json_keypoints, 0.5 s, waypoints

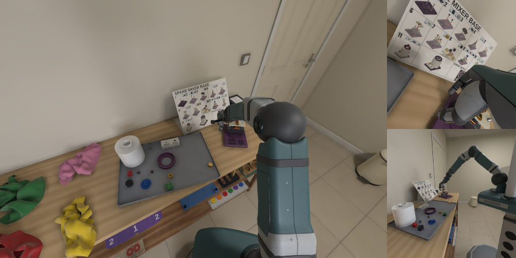R 684 169 144, 2 0 -100, 97 24 2, 23, tips 15 20 124, 15 73 126, 6 44 74. Base. Camera 19 190 780, 69 15 -71, 21 -98 0
{"arm": {"points": [681.3, 168.7, 264.2, 663.4, 164.0, 143.7, 705.1, 174.4, 144.8], "thumb": [15.2, 20.4, 124.4], "index": [15.4, 73.1, 125.7], "middle": [6.5, 43.7, 73.8]}, "base": [0.0, 0.0, 0.000]}

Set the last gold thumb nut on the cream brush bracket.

{"arm": {"points": [535.0, 277.0, 231.0, 517.7, 267.4, 110.7, 555.2, 287.8, 111.3], "thumb": [15.8, 20.7, 124.8], "index": [15.4, 73.7, 125.7], "middle": [6.4, 43.7, 73.9]}, "base": [-0.1, 0.0, 0.000]}
